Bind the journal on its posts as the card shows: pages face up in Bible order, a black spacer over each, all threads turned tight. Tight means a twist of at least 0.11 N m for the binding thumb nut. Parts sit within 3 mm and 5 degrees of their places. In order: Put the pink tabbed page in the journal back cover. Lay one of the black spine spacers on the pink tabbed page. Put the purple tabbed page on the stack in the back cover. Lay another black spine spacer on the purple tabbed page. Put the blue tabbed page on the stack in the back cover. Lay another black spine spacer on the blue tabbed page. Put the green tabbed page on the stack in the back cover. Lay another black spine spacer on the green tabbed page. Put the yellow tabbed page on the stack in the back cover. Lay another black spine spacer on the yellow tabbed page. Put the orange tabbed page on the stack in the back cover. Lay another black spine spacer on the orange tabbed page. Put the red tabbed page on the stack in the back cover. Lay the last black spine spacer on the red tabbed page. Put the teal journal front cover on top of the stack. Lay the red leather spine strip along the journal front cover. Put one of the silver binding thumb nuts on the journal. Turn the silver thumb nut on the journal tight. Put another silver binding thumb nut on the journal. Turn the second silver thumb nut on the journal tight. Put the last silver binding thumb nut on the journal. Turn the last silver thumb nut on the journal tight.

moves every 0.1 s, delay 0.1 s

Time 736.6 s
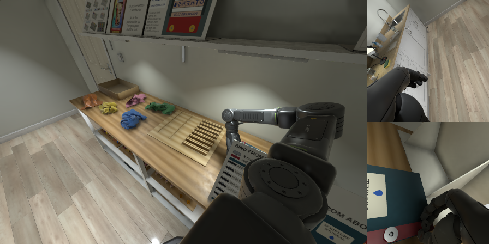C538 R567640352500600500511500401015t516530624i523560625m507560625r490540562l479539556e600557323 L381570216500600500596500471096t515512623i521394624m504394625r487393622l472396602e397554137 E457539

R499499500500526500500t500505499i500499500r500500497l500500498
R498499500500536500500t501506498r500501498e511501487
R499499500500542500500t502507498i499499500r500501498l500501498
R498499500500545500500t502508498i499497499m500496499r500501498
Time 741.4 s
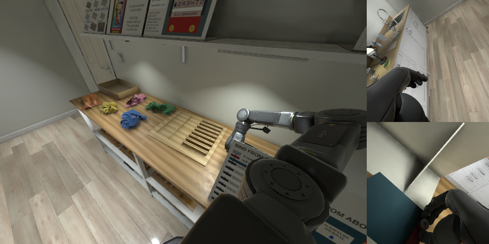C538 R567639351499600500450500413018t513530624i523565625m506560624r491541557l478540552e607556314 L381570216500600500596500471096t515512623i521394624m504394625r487393622l472396602e397554137 E457539

R498500500500457500500t500497500i500504500
R498500501500462500500i500501500m500501500
R499499500500473499500t502505501i500495500m500498502r500500509l501499507
R498499501500486499500i500495500
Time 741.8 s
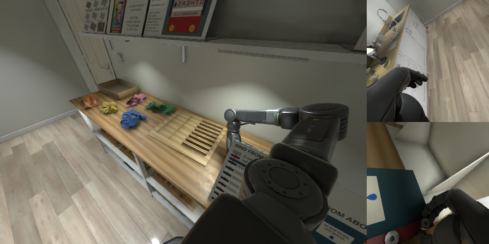C538 R567640351500600500505500400024t513527624i523569625m506564624r491541558l478540552e602557321 L381570216500600500596500471096t515512623i521394624m504394625r487393622l472396602e397554137 E457539

Rt502505500i500495500m500497501
Rt500506500i500494500m500495500l500500502
R499500501t500506500i500499500m500495500
Rt500502499i500498499m500499499
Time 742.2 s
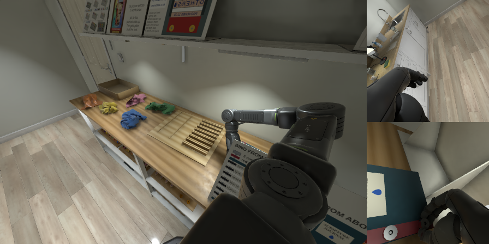C538 R567639351500600500512500401014t515533625i524563626m506560626r491541566l479539559e600557323 L381570216500600500596500471096t515512623i521394624m504394625r487393622l472396602e397554137 E457539

R499500501t501512495i499494497m500496497r499500498l500500499
Rt502522491i498488496m500491495r499500497l501500497
Rt503528488i498485495m499487494
Rt503526489r500500497
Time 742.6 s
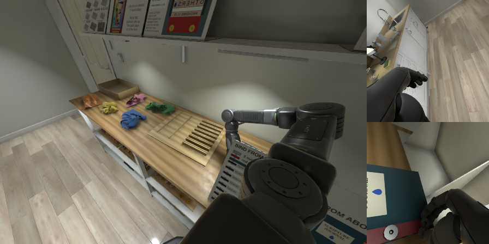C538 R567640351500600500512500401012t515535624i524563625m506560625r490541564l479539558e600557322 L381570216500600500596500471096t515512623i521394624m504394625r487393622l472396602e397554137 E457539

Rr500500497l501500497
hold
Rr500500497
Rr500501497l500500498
hold
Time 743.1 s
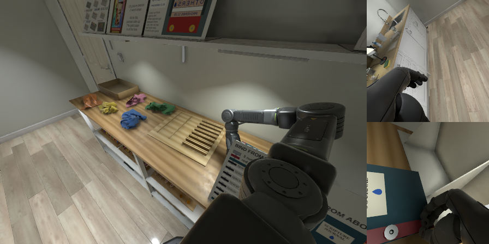C538 R567640351500600500512500401010t515536624i525562625m505559624r490540561l479539554e600557322 L381570216500600500596500471096t515512623i521394624m504394625r487393622l472396602e397554137 E457539

hold
R499499500500502500500i497486495r500501498l500501499
R499499500500505500500
R499499500500510500500
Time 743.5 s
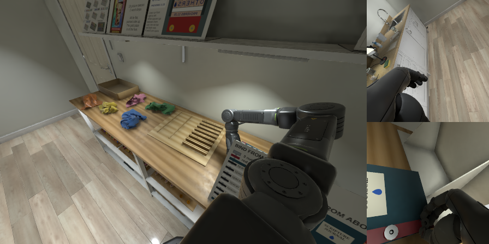C538 R567640351500600500511500401010t515536624i525562625m505559624r490541558l479539553e601557322 L381570216500600500596500471096t515512623i521394624m504394625r487393622l472396602e397554137 E457539

R499499500500513500500t504526489r500501498l500501499
R499499500500516500500
R499499500500518500500
R499499500500518500500
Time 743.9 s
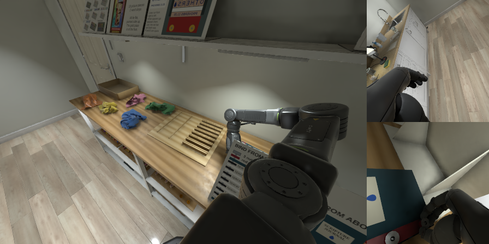C538 R567640351500600500495500400010t515535624i525562625m505559624r490542556l478541551e602556321 L381569216500600500596500471096t515512623i521394624m504394625r487393622l472396602e397554137 E457539

R499499500500517500500e506501493
R498499500500494500500
R498499500500488500500t510526488l500501500
hold
